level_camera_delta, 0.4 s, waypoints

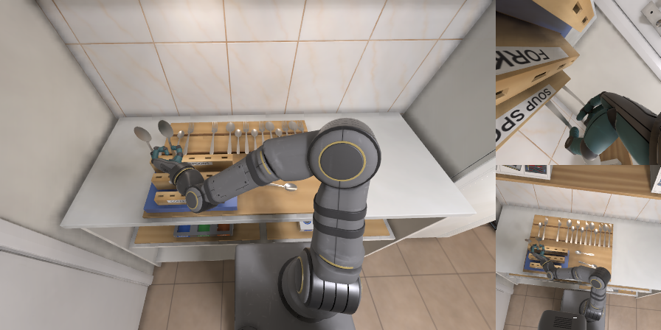R -232 423 388, -11 2 99, -99 -4 -11, 7, tips 14 26 91, 15 53 92, 6 37 62. Base. Head -2 53. Camera 594, 0 80 60, 100 0 0

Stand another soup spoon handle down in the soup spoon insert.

R501501478t500500500i500499500m500500500 B500500500
